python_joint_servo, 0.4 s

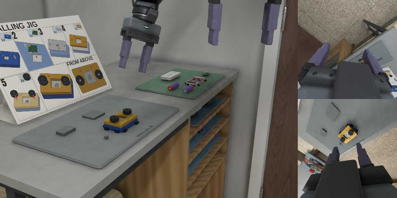R joints -41 10 2 119 -3 -59 136, 254 -302 166, 32 -8 -94, -75 58 -31, 50. L joints 5 -2 -35 103 9 -108 64, 387 17 285, 0 -2 -100, 60 -80 1, 94. Torso joints 699. Camera 1027 178 382, -83 -46 -32, -49 87 0
right.servo_j([-0.723, 0.169, 0.030, 2.080, -0.056, -1.036, 2.374])
right.gripper.move(0.050)
left.servo_j([0.090, -0.030, -0.619, 1.805, 0.152, -1.890, 1.122])
left.gripper.move(0.094)
torso.move(0.699)

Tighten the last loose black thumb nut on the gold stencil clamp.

finish()
